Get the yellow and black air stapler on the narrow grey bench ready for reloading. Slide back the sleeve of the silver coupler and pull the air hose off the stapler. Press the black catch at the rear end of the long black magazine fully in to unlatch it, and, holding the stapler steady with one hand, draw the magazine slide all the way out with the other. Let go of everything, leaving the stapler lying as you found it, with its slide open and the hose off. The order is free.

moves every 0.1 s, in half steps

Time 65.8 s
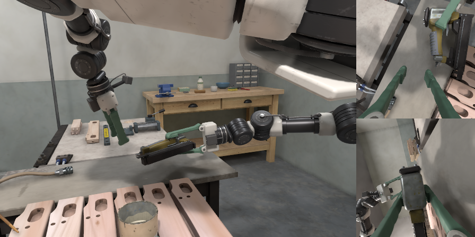C512 R487568454402510484511599498040e635550442 L452558444522591535558517420050e451466348

L629470502515480444500e479544436
L612486508513482451500e481548449
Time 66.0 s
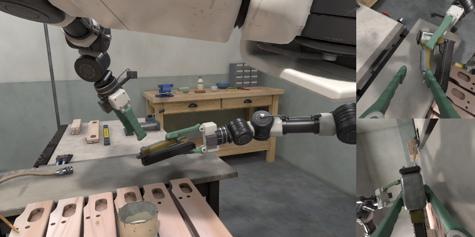C512 R487568454402510484511599498040e635551442 L465555445536584541566509425050e448470341

L592508511510486462500
L559526512506492477500
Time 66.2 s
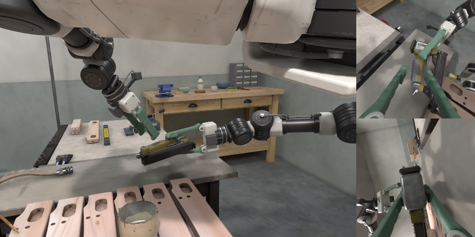C512 R487568454402510484511599498040e635550442 L474556446543578545570503429050e447475337

L531530509e497516506
L513520504501500496500e501498507
